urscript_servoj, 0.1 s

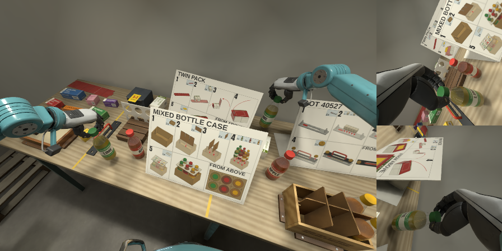R joints 70 47 -64 60 75 -45 -34, 657 -396 227, 26 -25 -93, 80 60 6, 23, tips 16 27 124, 24 66 125, 6 65 125. L joints 74 78 -86 117 56 -41 10, 472 343 223, 22 21 -95, -80 60 -5, 23, tips 16 -26 124, 24 -65 125, 6 -64 126. Torso joints 432. Base. Head 0 48. Camera 112 0 648, 67 0 -74, 0 -100 0
servoj([1.2252, 0.8141, -1.1253, 1.0507, 1.3089, -0.7793, -0.5953]) # right
rq_move(193) # right
set_thumb([0.016, 0.027, 0.124]) # right
set_index([0.024, 0.066, 0.125]) # right
set_middle([0.006, 0.065, 0.125]) # right
servoj([1.2911, 1.3533, -1.4946, 2.0343, 0.9710, -0.7185, 0.1736]) # left
rq_move(193) # left
set_thumb([0.016, -0.026, 0.124]) # left
set_index([0.024, -0.065, 0.125]) # left
set_middle([0.006, -0.064, 0.126]) # left
set_torso([0.432])
set_base([0.000, 0.000, 0.0000])
set_head([-0.0006, 0.8317])

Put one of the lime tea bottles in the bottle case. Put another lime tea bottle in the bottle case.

servoj([1.3272, 0.8800, -1.1566, 1.1679, 1.3119, -0.8788, -0.5106]) # right
rq_move(233) # right
set_thumb([0.017, 0.040, 0.121]) # right
set_index([0.023, 0.058, 0.123]) # right
set_middle([0.006, 0.059, 0.123]) # right
servoj([1.3763, 1.4109, -1.4379, 2.1395, 1.0825, -0.8360, 0.1402]) # left
rq_move(235) # left
set_thumb([0.016, -0.040, 0.120]) # left
set_index([0.023, -0.059, 0.123]) # left
set_middle([0.006, -0.057, 0.123]) # left
set_torso([0.433])
set_base([0.000, 0.000, -0.0001])
set_head([-0.0020, 0.8315])
